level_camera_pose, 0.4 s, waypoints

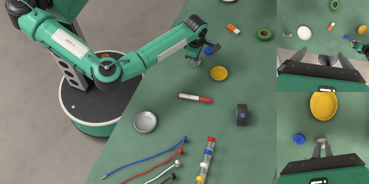R 76 1129 820, 0 100 0, -45 0 -90, 16. L 192 886 1066, 0 100 0, -45 0 -90, 110. Camera 1149, -13 85 51, 99 15 0
R519782455500600500455500410016 L548721516500600500455500410110

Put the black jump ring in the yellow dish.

R519782455500600500455500411010
